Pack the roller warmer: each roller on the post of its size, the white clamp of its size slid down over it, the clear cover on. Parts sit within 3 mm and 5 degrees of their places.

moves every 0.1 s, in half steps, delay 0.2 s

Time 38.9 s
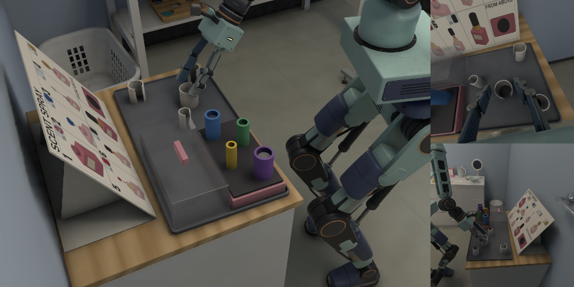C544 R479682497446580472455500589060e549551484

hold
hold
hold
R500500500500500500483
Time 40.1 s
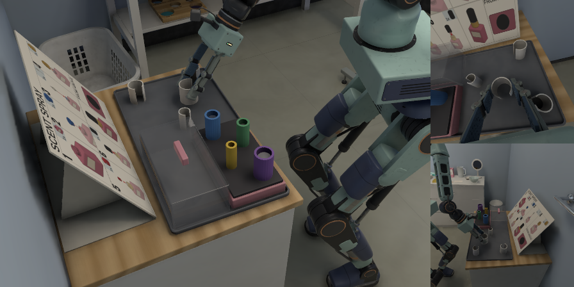C544 R479682496446580472454500589046e548553484

R531426449500486500497
R541442434500486500500
R546458421500484500500
R551476416500484500500
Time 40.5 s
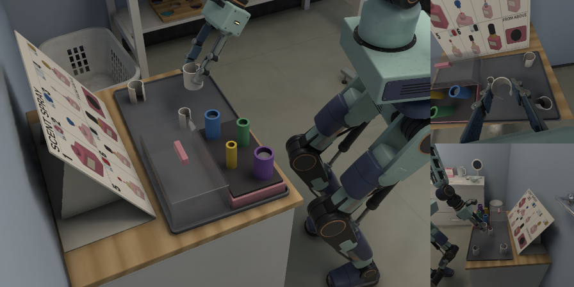C544 R484665488449579468447500585046e566540491

R553488414500484500500
R553494412500482498500
R553498412500482498500
R553500412498482500500
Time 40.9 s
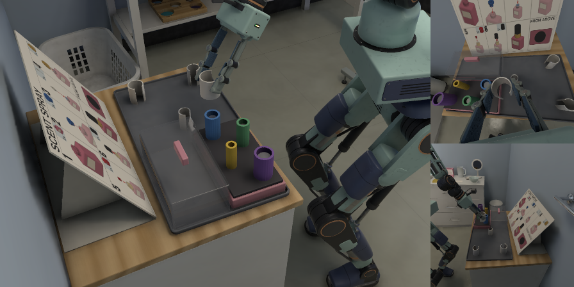C544 R495661470453580462437500578046e580535497

R553500414498484500500
R553500414500484500500
R553500414500484500500
R553500414500484500500
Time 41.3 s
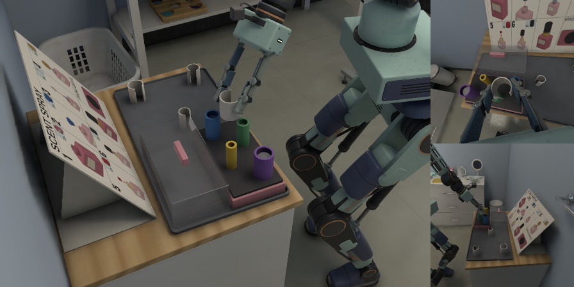C544 R506660451458580457428500569046e584534497

R553500414498486498500
R546500425498490498500
R535500445500492500500
R521500465500494500500
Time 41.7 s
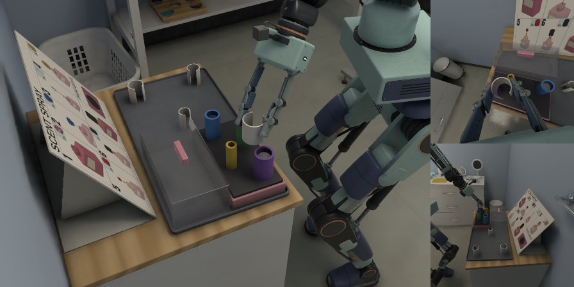C544 R517660433463580453421500562046e587534495

R508500487
hold
hold
R499502496
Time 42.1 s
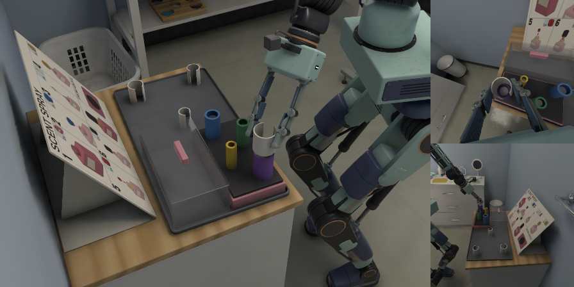C544 R521660426464580452419500559046e588534492

R501506492
R501508494500500498500
R500508498
R498508500
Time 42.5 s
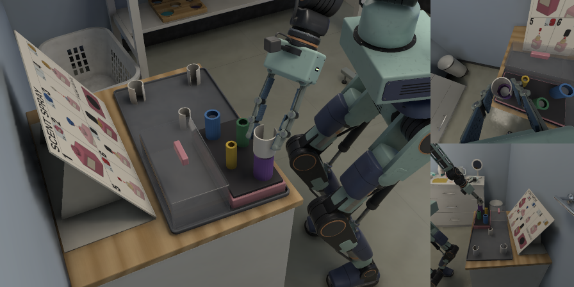C544 R521661425465580452419500559046e587535491

R500510500
hold
hold
hold
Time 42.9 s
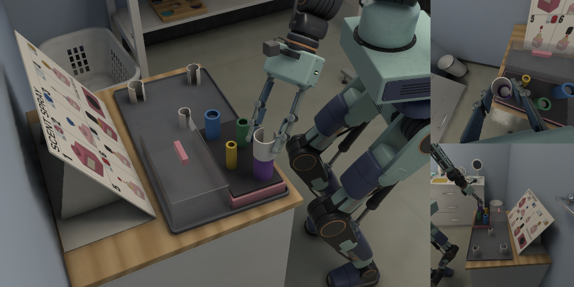C544 R521663425465580451419501559046e586535489

R500514500
R500530500
R500542498e494518440
R498546500e495524434
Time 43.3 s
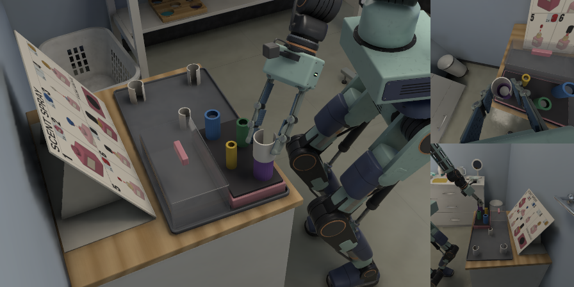C544 R521665425465580451419501559046e586536488

R500546500500500502500e492526439
R498540500
R498530500
R500520500
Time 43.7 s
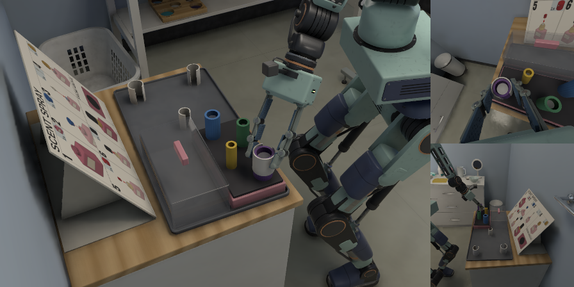C544 R521675425465580452419500559046e584540475

R500510500
hold
R500500500
hold
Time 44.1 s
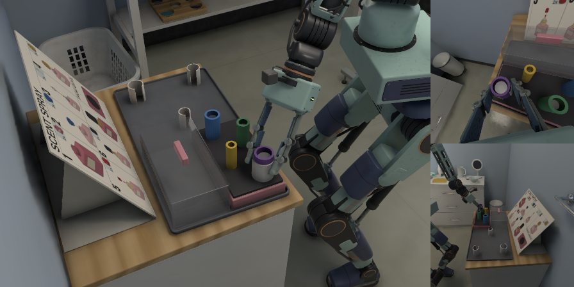C544 R521678425464580451419500559046e583544468

R500500500500500500509
hold
hold
hold
R500496500
